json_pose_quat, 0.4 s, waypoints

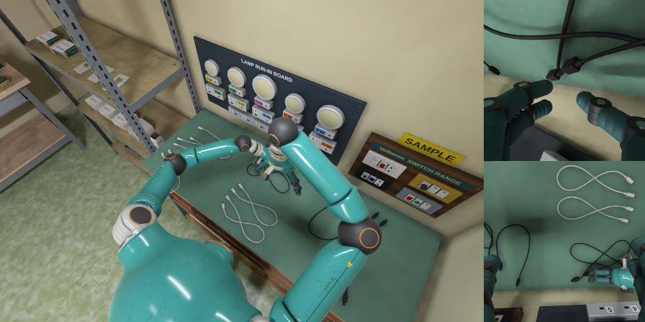R 439 -23 334, 0 0 -100, 0 100 0, 126, tips 0 -75 146, 12 74 147, -12 74 147. L 679 81 56, 47 -62 -62, 55 76 -34, 23, tips 0 21 145, 12 -20 147, -12 -20 147. Base. Camera 96 -203 1024, 40 38 -83, 61 -79 -7
{"right": {"position": [0.439, -0.023, 0.334], "rotation": [0.001, -0.001, -1.000, 0.000], "gripper": 0.126, "thumb": [0.000, -0.075, 0.146], "index": [0.012, 0.074, 0.147], "middle": [-0.012, 0.074, 0.147]}, "left": {"position": [0.679, 0.081, 0.056], "rotation": [0.335, 0.210, 0.876, -0.276], "gripper": 0.023, "thumb": [0.000, 0.021, 0.145], "index": [0.012, -0.020, 0.147], "middle": [-0.012, -0.020, 0.147]}, "base": [0.000, 0.000, 0.000]}

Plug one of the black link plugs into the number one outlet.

{"right": {"position": [0.438, -0.023, 0.335]}, "left": {"position": [0.686, 0.073, 0.026], "rotation": [0.339, 0.206, 0.875, -0.276], "gripper": 0.008, "thumb": [0.000, 0.014, 0.143], "index": [0.012, -0.013, 0.145], "middle": [-0.012, -0.013, 0.145]}}
